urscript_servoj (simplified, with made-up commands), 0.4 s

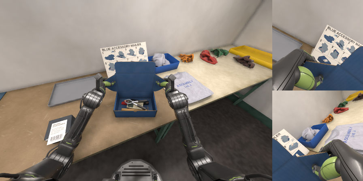R joints 15 11 -16 121 -7 -65 95, 562 -143 188, 70 58 -42, 64 -77 1, 3, tips 16 38 123, 20 55 123, 4 59 124, -13 59 122, -27 67 110. L joints 19 20 -21 121 -4 -66 104, 564 152 188, 69 -58 -43, -65 -76 0, 7, tips 15 -36 123, 21 -56 124, 4 -62 124, -13 -58 122, -28 -67 109. Torso joints 415. Base. Head 0 46. Camera 102 1 584, 69 0 -72, 0 -100 0
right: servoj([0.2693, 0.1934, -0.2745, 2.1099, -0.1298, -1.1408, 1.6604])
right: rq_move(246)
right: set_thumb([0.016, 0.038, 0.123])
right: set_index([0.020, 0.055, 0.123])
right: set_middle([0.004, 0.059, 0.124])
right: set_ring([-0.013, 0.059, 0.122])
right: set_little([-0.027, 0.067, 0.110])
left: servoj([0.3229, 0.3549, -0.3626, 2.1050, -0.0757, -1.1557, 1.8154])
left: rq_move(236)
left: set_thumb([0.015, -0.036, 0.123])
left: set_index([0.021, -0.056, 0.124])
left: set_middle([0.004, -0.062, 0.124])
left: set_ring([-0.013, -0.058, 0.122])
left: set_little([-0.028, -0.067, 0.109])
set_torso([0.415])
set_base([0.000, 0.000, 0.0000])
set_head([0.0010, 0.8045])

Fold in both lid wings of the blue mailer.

right: servoj([0.3037, 0.1013, -0.4464, 2.0827, -0.5579, -1.3489, 1.9323])
right: rq_move(236)
right: set_thumb([0.015, 0.036, 0.124])
right: set_index([0.021, 0.057, 0.124])
right: set_middle([0.004, 0.060, 0.125])
right: set_ring([-0.012, 0.057, 0.122])
right: set_little([-0.028, 0.066, 0.109])
left: servoj([0.3455, 0.1981, -0.4922, 2.0874, -0.4931, -1.3901, 1.9982])
left: rq_move(241)
left: set_thumb([0.016, -0.038, 0.123])
left: set_ring([-0.013, -0.057, 0.121])
left: set_little([-0.028, -0.065, 0.109])
set_base([0.000, 0.000, 0.0003])
